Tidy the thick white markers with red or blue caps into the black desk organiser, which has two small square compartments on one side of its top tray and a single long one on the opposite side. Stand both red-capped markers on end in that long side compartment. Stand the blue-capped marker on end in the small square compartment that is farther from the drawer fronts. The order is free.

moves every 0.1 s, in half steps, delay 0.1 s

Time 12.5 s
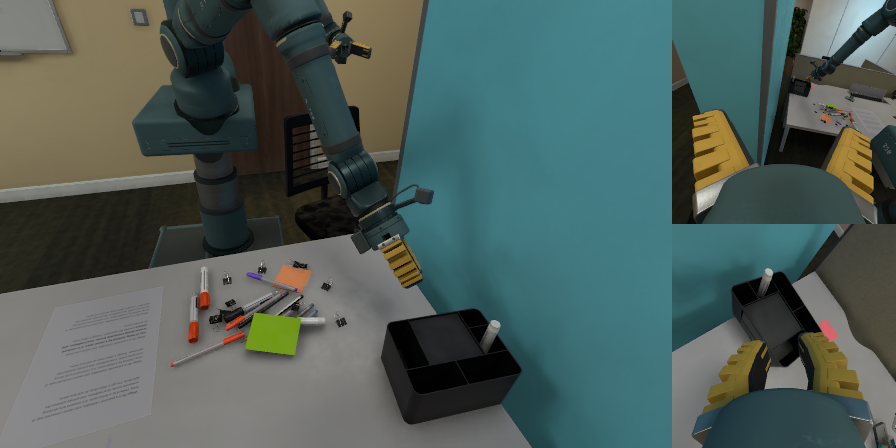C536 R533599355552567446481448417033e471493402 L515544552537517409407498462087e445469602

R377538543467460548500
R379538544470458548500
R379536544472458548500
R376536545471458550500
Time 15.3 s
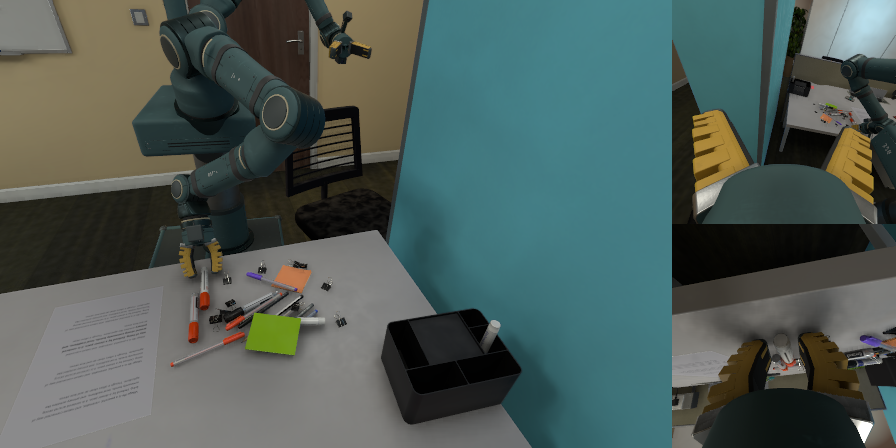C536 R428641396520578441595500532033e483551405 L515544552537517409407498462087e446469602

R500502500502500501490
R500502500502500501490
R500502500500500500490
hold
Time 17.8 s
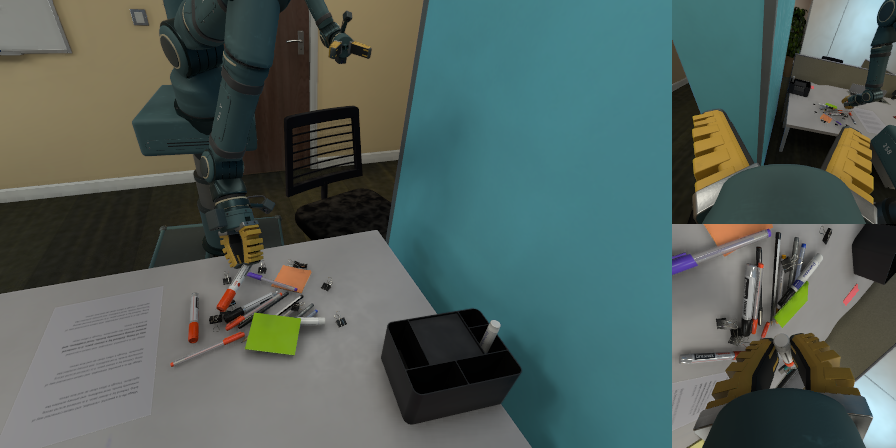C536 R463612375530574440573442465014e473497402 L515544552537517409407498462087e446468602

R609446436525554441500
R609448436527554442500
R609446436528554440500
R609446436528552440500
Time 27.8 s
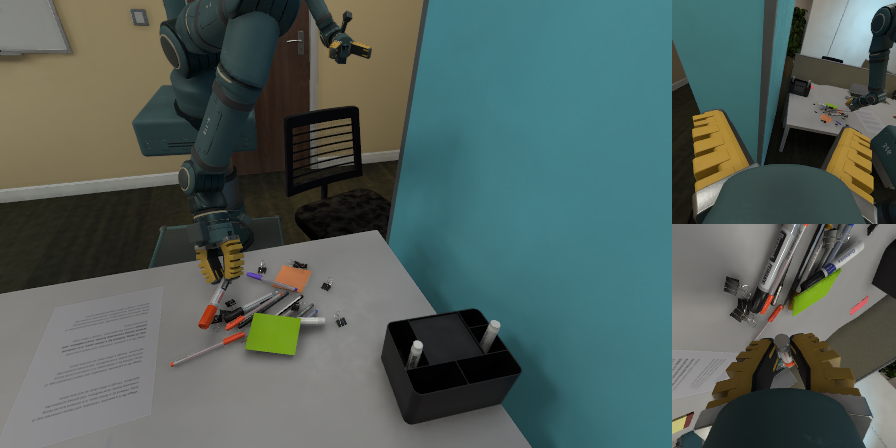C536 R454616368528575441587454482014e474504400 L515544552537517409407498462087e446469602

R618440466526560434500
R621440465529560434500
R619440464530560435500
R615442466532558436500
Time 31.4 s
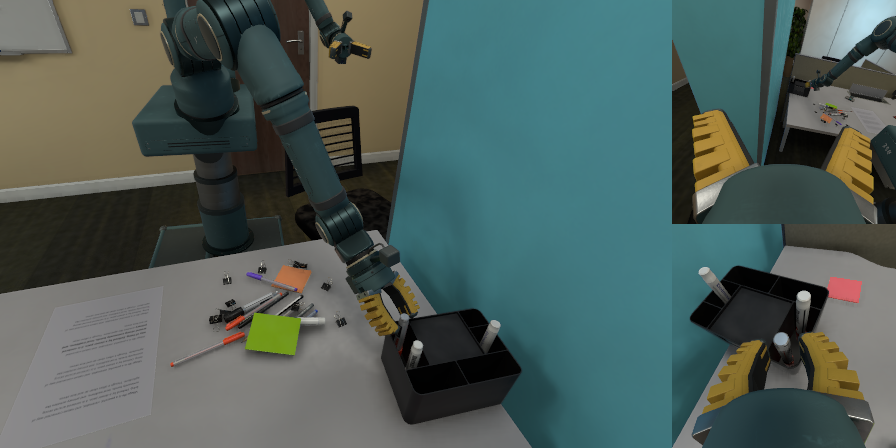C536 R532617345555560442428498430034e467514391 L515544552537517409407498462087e446469602

R496494503
R492486507500500500540
R483464518500500500540
R472442531500500500540
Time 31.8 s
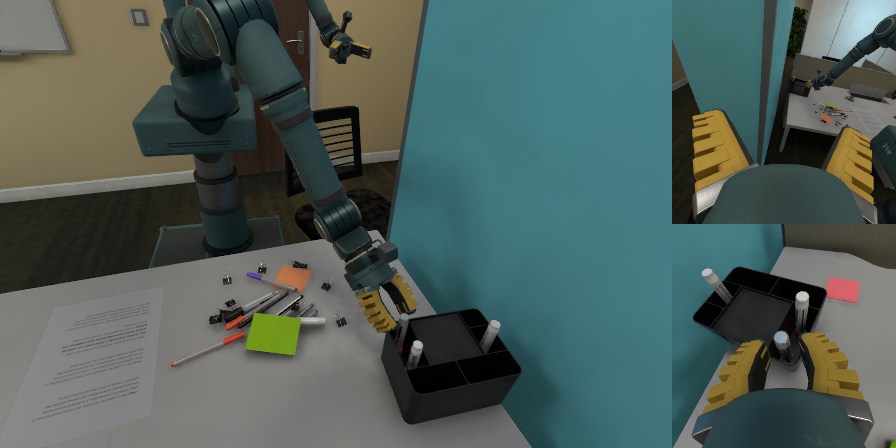C536 R531615347555560442428498430034e466513391 L515544552537517409407498462087e446469602

R462422541500500500540
R455410546500500500540
R459416544502500501528
R467432537e467428523
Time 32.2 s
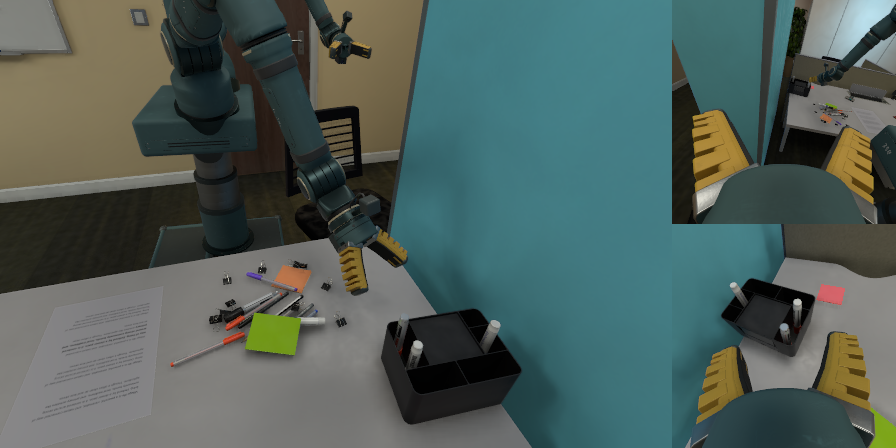C536 R523597355555560442428498430075e461495395 L515544552537517409407498462087e446469602

R481456524
R490480510
R496494503
hold
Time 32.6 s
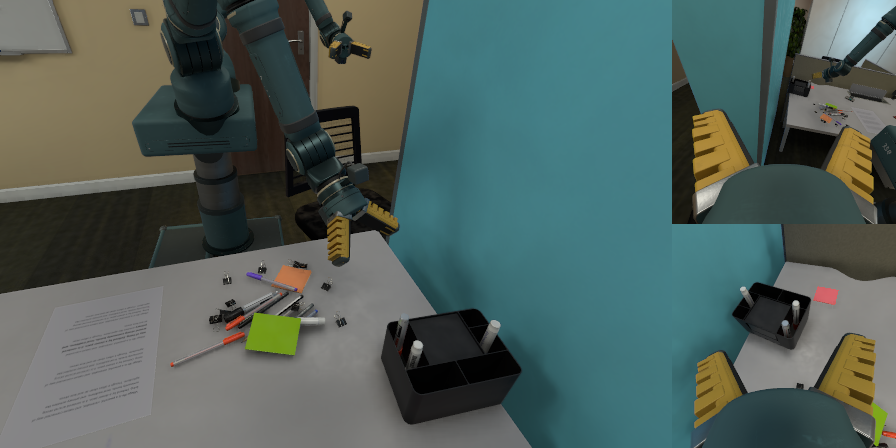C536 R519589360555561442428498430087e456484398 L515544552537517409407498462087e446469602

hold
hold
hold
hold
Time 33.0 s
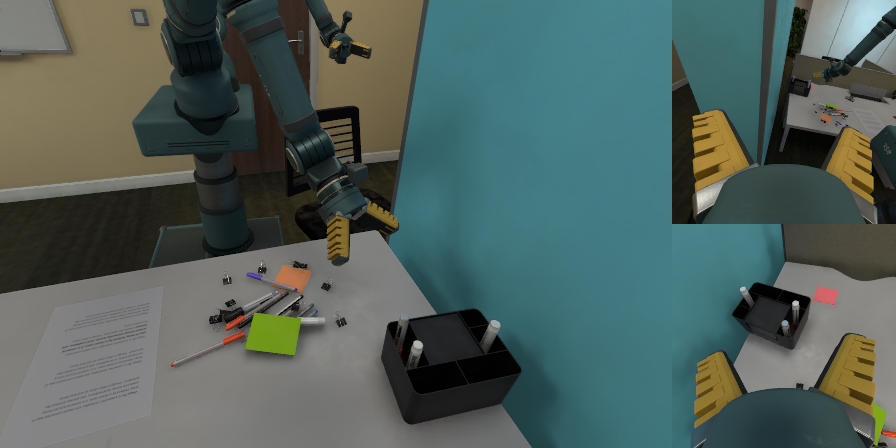C536 R519589360555561442428498430087e456484399 L515544552537517409407498462087e445469602

hold
hold
hold
hold
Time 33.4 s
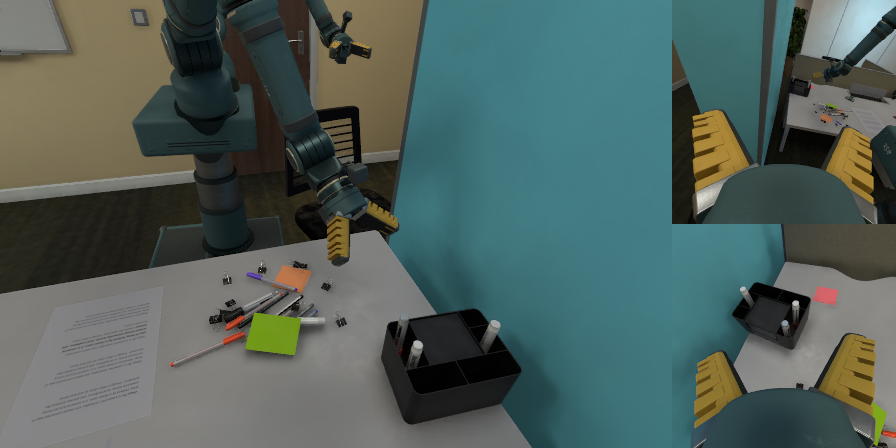C536 R519589360555561442428498430087e456484399 L515544552537517409407498462087e445469602

done
